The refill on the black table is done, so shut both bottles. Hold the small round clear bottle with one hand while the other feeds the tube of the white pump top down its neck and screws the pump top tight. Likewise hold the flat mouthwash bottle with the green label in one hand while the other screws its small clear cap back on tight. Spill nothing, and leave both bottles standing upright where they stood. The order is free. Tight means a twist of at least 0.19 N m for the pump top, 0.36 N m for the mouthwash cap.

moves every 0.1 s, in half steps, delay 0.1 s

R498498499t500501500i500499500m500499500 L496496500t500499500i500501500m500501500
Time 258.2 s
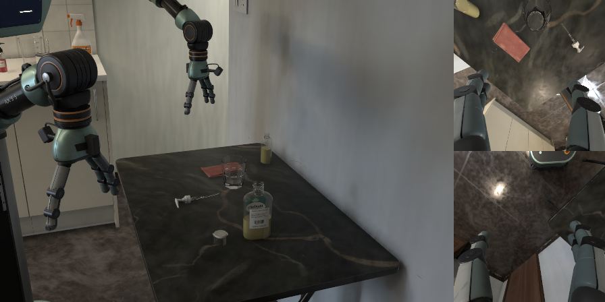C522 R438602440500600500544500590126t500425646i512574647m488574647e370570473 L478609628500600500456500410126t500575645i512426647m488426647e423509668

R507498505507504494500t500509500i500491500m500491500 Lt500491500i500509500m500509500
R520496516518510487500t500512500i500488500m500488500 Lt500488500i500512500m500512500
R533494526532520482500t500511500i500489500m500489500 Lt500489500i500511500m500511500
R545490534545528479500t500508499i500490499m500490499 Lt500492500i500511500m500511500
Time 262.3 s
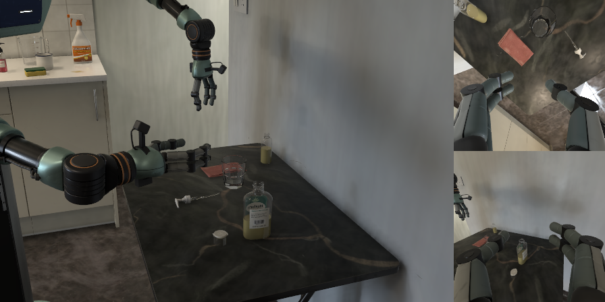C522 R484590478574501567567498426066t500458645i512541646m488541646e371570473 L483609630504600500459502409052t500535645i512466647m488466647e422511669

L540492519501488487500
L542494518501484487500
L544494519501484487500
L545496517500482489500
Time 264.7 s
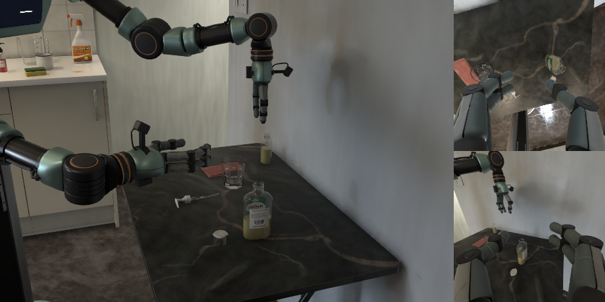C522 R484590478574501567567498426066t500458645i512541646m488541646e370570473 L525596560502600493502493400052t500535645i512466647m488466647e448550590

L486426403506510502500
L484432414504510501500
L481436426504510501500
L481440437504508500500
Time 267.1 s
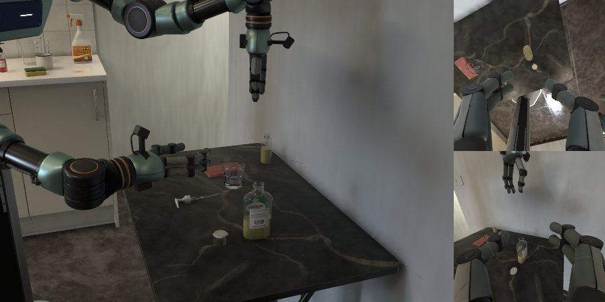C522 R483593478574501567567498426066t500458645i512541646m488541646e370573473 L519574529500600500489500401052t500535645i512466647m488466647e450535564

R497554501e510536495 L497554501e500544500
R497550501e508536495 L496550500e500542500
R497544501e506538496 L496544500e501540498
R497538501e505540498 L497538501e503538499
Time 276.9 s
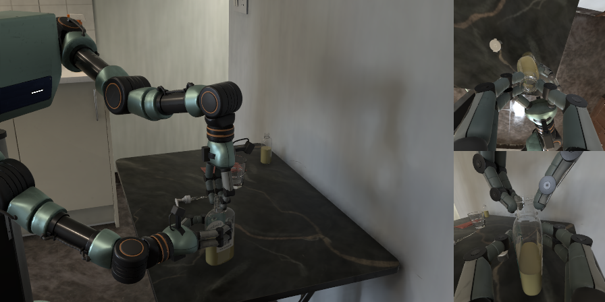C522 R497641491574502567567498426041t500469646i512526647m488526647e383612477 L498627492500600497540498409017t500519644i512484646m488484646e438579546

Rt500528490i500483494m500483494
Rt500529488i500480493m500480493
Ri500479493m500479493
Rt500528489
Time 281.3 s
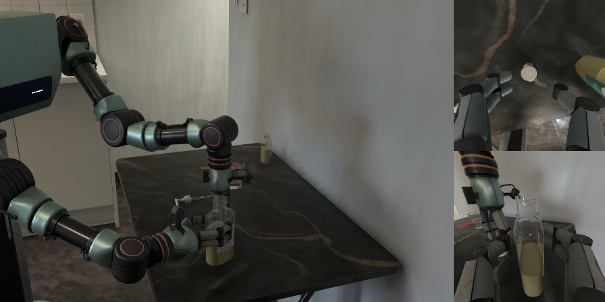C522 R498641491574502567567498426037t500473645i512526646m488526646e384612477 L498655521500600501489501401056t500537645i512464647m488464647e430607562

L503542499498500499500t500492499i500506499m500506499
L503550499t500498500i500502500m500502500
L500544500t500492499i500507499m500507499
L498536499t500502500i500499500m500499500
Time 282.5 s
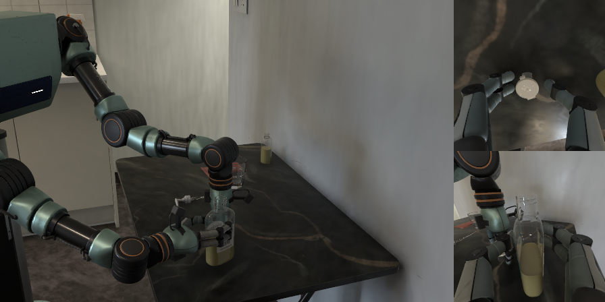C522 R498641491574502567567498426037t500473645i512526646m488526646e384612477 L498668521501600500489500401046t500532646i512469646m488468646e430608563

Lt500495500i500505500m500504500
Lt500495500m500504500
Lt500495500i500504500m500504500
Lt500495500i500504500m500504500
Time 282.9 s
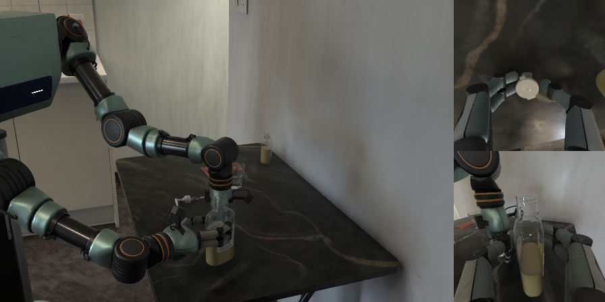C522 R498641491574502567567498426037t500473645i512526646m488526646e384612477 L498668521501600500489500401035t500526646i512475646m488473646e430608563

Lt500495500i500504500m500504500
Lt500495500i500504500m500504500
Lt500500499i500504500m500499500
Lt500494498i500503499m500503499
Lt500484494i500511497m500512497
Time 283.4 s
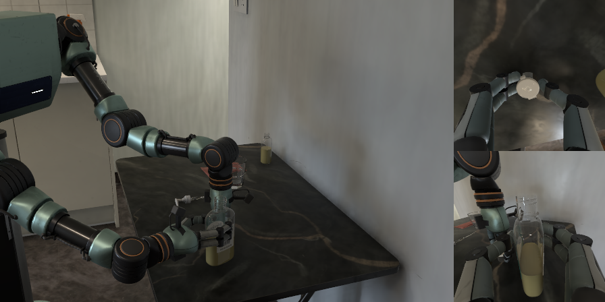C522 R498641491574502567567498426037t500473645i512526646m488526646e384612477 L498668521501600500489500401029t500523646i512478647m488475647e430608563

Lt500475490i500517494m500519494
Lt500481492i500514495m500516495
Lt500481492i500515495m500517495
hold
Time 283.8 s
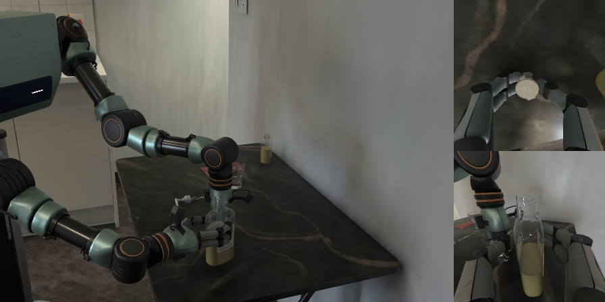C522 R498641491574502567567498426037t500473645i512526646m488526646e384612477 L498668521501600500489500401025t500520645i512479646m488476646e430608563

Lt500480492
Li500516494m500518494
Lm500519494
Rt500527491i500478493m500478493 L501484503497498501500t500479491i500517494
L505458504495496502500t500478491m500520494
L515432506490488503500t500478490m500520493
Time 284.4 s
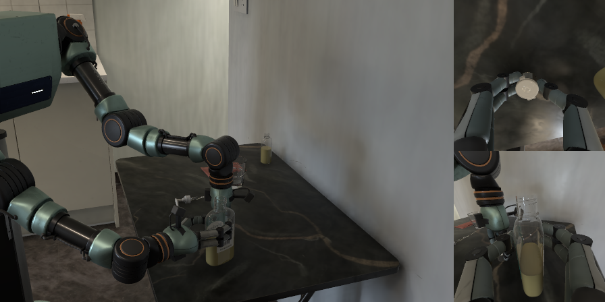C522 R498641491574502567567498426037t500472645i512526646m488526646e384612477 L499667521500600499490499400025t500520645i512480646m488476646e430608563

L525414503482480502500t500477490i500518493
L529404496480474503500m500521493
L525398486481472505500
L519394473485474505500t500476489i500519493m500522492
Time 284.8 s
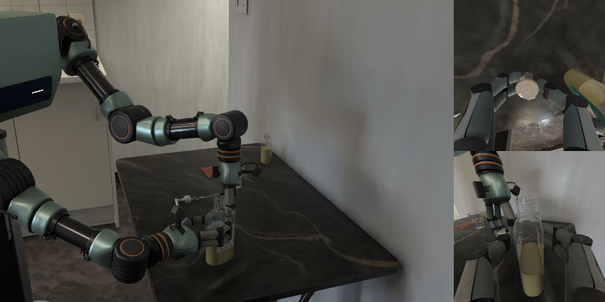C522 R498641491574502567567498426037t500472645i512526646m488526646e384612477 L504649520499599487505487401025t500520645i512480646m488476646e434606566

L514396463492476503500t500475489
L512398453499476504500t500475488
L507404447503478503500i500520492m500523492
L498408437507476503500
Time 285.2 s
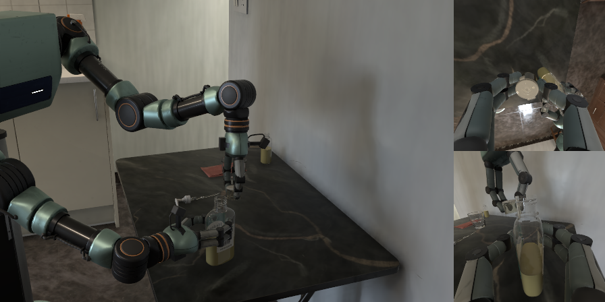C522 R498641491574502567567498426037t500472645i512526646m488526646e384612477 L507629512499598483523483404025t500520645i512480646m488476646e441596562

L484418430512474502500
R496496500 L470440428515472501500
L457470434515476499500
L458500452511482500500
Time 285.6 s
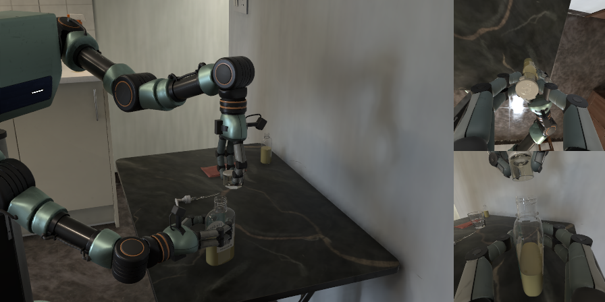C522 R498641491574502567567498426037t500472645i512526646m488526646e384612477 L504614498500600491541492409024t500520645i512480646m488476646e443579550

L472520472506490500500
L488524491
L496514500
hold
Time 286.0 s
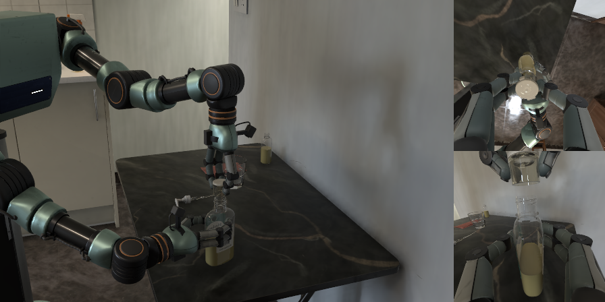C522 R497641491574502567567498426037t500472645i512526646m488526646e383612477 L499618492500600496546496411024t500520645i512480646m488476646e439576545

hold
hold
hold
L497498503
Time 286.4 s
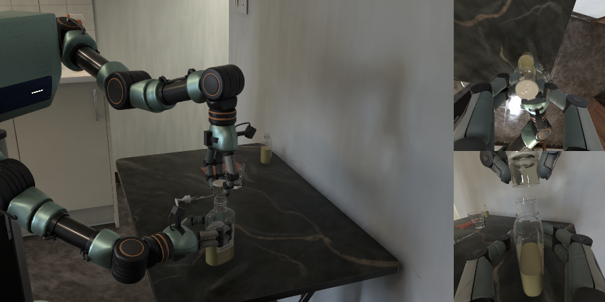C522 R497641491574502567567498426037t500472645i512526646m488526646e383612477 L499618492500600495546496411024t500520645i512480646m488476646e439576545

L496498505
hold
hold
L497498503
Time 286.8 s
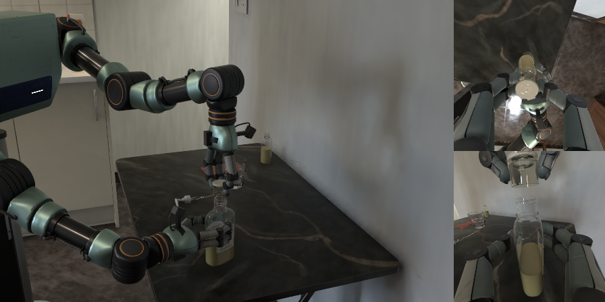C522 R497641491574502567567498426037t500472645i512526646m488526646e383612477 L499618492500600495546496411024t500520645i512480646m488476646e439577545

hold
hold
L496500500
L496504500
L496508500
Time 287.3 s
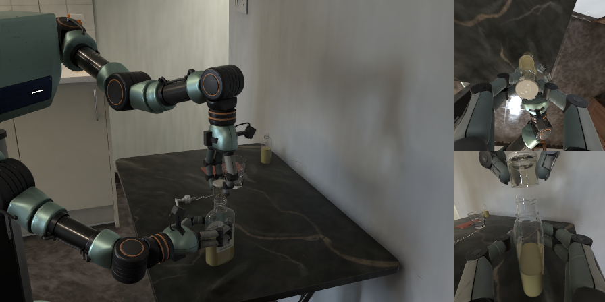C522 R497641491574502567567498426037t500472645i512526646m488526646e383612477 L499618492500600495546496411024t500520645i512480646m488476646e439577545

L497508501
L497508503
L497508503
L495510502
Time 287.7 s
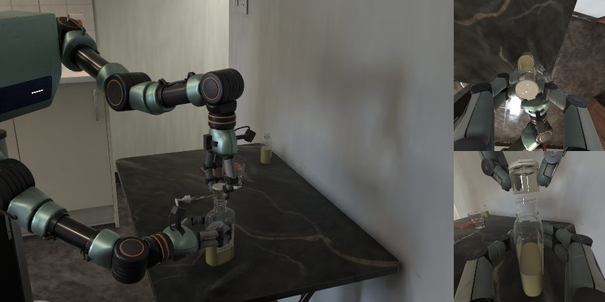C522 R497641491574502567567498426037t500472645i512526646m488526646e383612477 L499620492500600495546496411024t500520645i512480646m488476646e439577546

L496510500
L497508501
L497506501
L497506503
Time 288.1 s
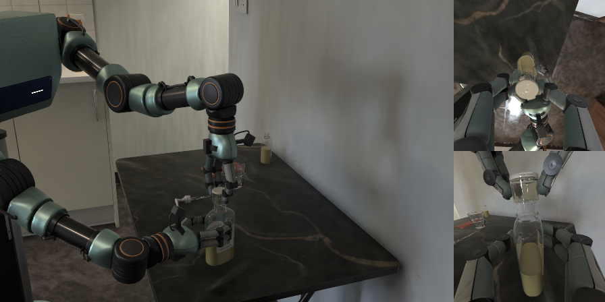C522 R497641491574502567567498426037t500472645i512526646m488526646e383612477 L499623492500600495546496411024t500520645i512480646m488476646e439578546

L497506503
L497504501
L497504501
L497504501
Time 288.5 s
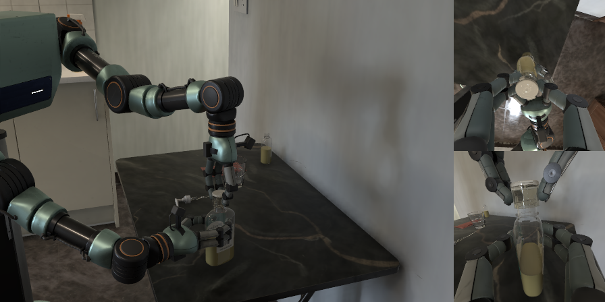C522 R497641491574502567567498426037t500472645i512526646m488526646e383612477 L499625492500600495546496411024t500520645i512480646m488476646e439579546

L497504503
L497502503
hold
R497496501 L497496503
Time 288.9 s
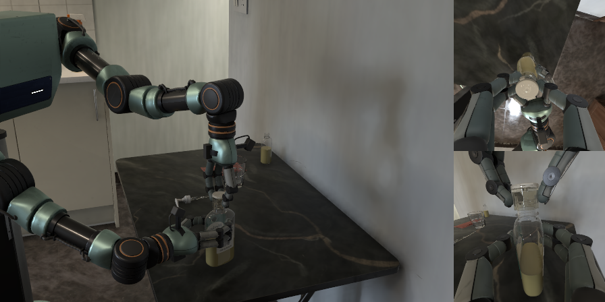C522 R497641491574502567567498426037t500472645i512526646m488526646e383612477 L499625492500600495546496411024t500520645i512480646m488476646e439579546

hold
L497498501
hold
Lt500476489m500524491
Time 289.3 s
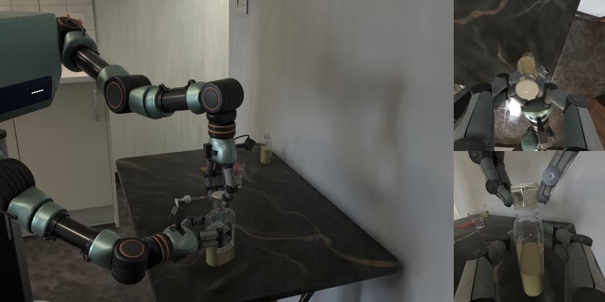C522 R497641491574502567567498426037t500472645i512526646m488526646e384611477 L499625492500600496546496411024t500520645i512480646m488476646e439579546

hold
L497498501499514497500
L496498500500550496500
L494498500500582496500
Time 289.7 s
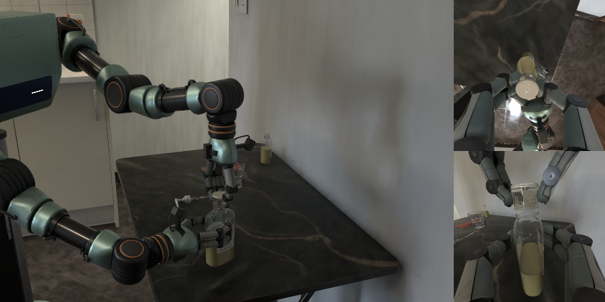C522 R497641491574502567567498426037t500472645i512526646m488526646e384611477 L499625492500600495543496410024t500520645i512480646m488476646e438579546

L494498500500598496500
L494498500500600496500
L494498500500600496500
L493498502500600496500
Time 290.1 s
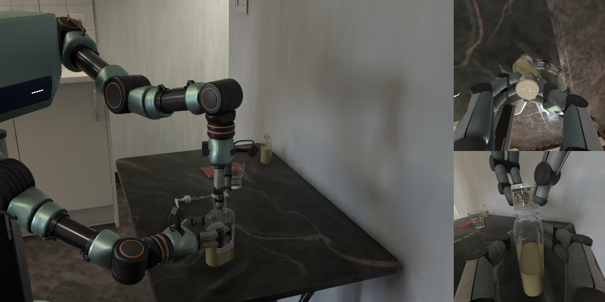C522 R497641491574502567567498426037t500472645i512526646m488526646e384612477 L499625491500600495482495402024t500520645i512480646m488476646e438579546

L493498502500600496500
L493498502500600494500
L492498503500600496500
L492498503500602496500
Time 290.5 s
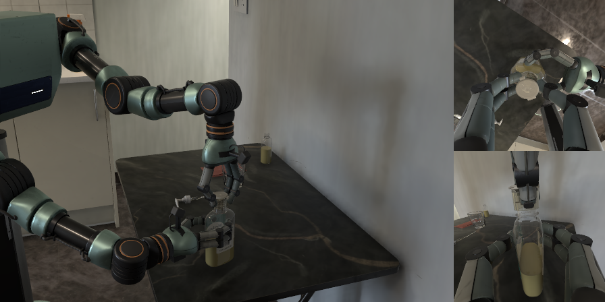C522 R497641491574502567567498426037t500472645i512526646m488526646e384612477 L498626491500600496422498437024t500520645i512480646m488476646e438580545

L494498504500600496500
L494498504500600496500
L494498504500600496500
L495498507500600496500
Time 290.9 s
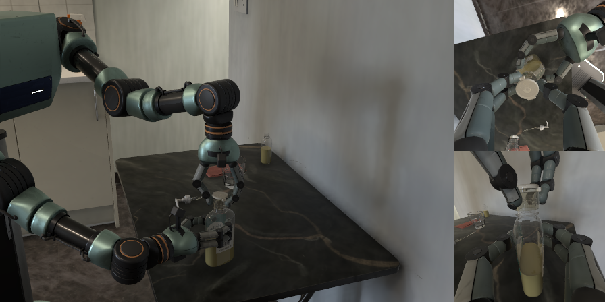C522 R497641491574502567567498426037t500472645i512526646m488526646e384612477 L497626492501600495400501503024t500520645i512480646m488476646e437581545

L495498507501600496500
L498498506501600496500
L498498506501600496500
L498498506500598496500
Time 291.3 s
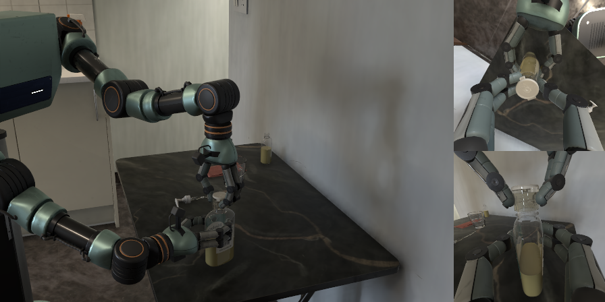C522 R497641491574502567567498426037t500472646i512526646m488526646e384612477 L497626492500600495426503568024t500520645i512480646m488476646e437582546

L498498506500600496500
L498498506500602496500
L500498506501602496500
L500498504502600494500
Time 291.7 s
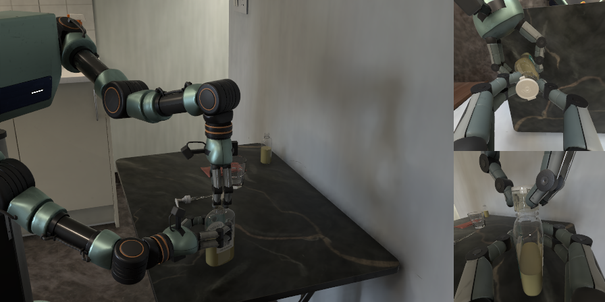C522 R497641491574502567567499426037t500472646i512526646m488526646e384612477 L497626493500600495487505599024t500520645i512480646m488476646e437582546

L500498504500598494500
L500498504500598496500
L500498504501602496500
L501498503502600494500
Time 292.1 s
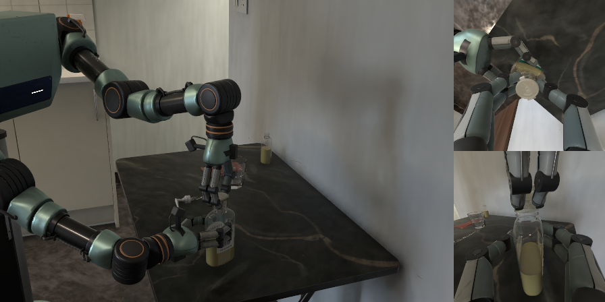C522 R498641491574502567567499426037t500472646i512526646m488526646e384611477 L498626493500600495555504584024t500520645i512480646m488476646e437582546

L500498500500598494500
L500498500500600496500
L500498500500600496500
L500496500500600494500
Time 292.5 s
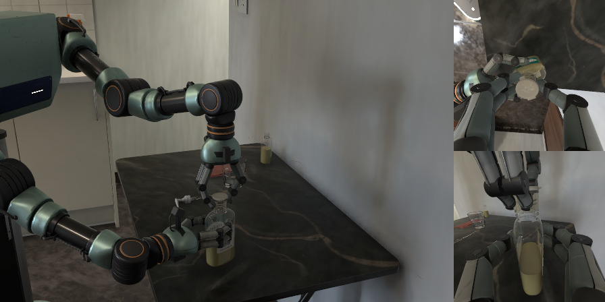C522 R498641491574502567567498426037t500472646i512526646m488526646e384611477 L499626493500600495596501528024t500520645i512480646m488476646e438581546

L500498500500600494500
L498498499500586496500
L497498501499548497500
hold
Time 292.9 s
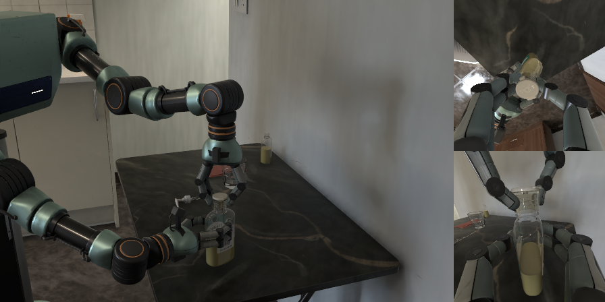C522 R498641491574502567567498426037t500472646i512526646m488526646e384611477 L499626492500600496592498461024t500520645i512480646m488476646e438580546

L497498503501502498500
hold
hold
Lt500485495i500512496m500515495
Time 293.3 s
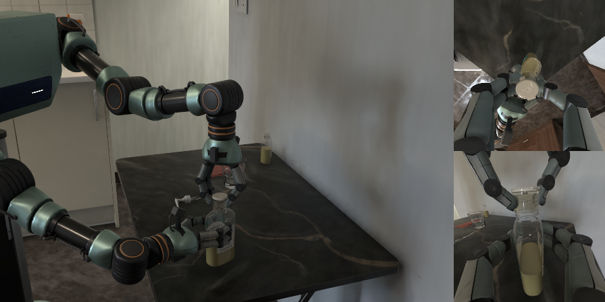C522 R498641491574502567567498426037t500472646i512526646m488526646e384612477 L499626492500600496589498454024t500520645i512480646m488476646e438580546

Lt500497499i500502499m500503499
Lt500501500i500499500m500499500
Lt500502499i500498500m500497500
Lt500503500i500497500m500497500
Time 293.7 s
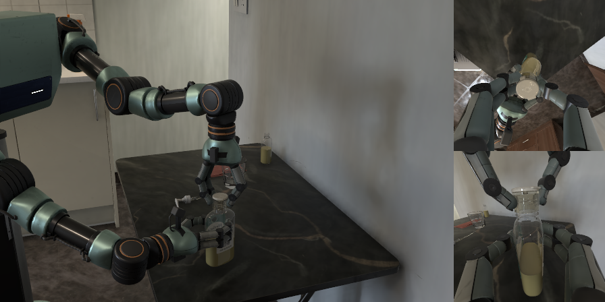C522 R497641491574502567567498426037t500472646i512526646m488526646e384612477 L499626493500600496589498455028t500522645i512479646m488475646e438580546

Lt500507500i500494500m500494500
Lt500510500i500490500m500492500
Lm500495500
Lt500505500m500498500
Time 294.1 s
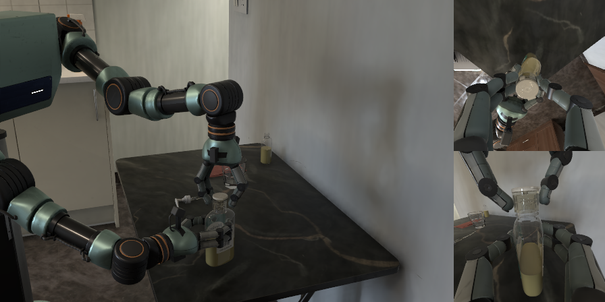C522 R497641491574502567567498426037t500472646i512526646m488526646e384611477 L499626492501600496589498455040t500528645i512473646m488470646e438580546

hold
L497496503499482502500
L497496503499440504500
L496496505499402504500
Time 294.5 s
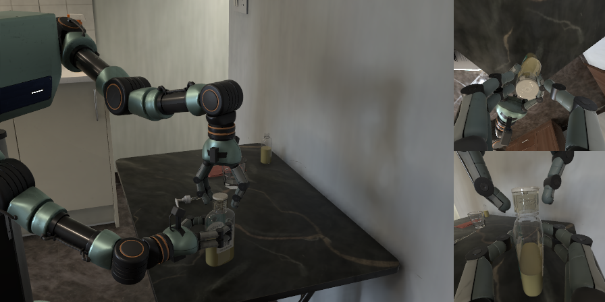C522 R497641491574502567567498426037t500472646i512526646m488526646e384611477 L499626492500600496591498458048t500533645i512467646m488467646e438580546

L494498504500388504500
L492498503500384506500
L494496504500384506500
L494498504500382504500
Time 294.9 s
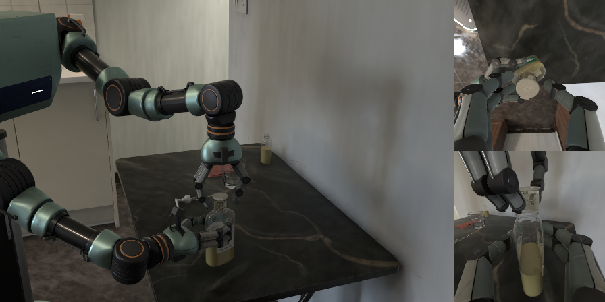C522 R497641491574502567567498426037t500472646i512526646m488526646e384611477 L499626493500600495595501531049t500533645i512467646m488467646e438581546

L495498502500382504500
L493498502498384506500
L495498502498384506500
L496498500500382506500
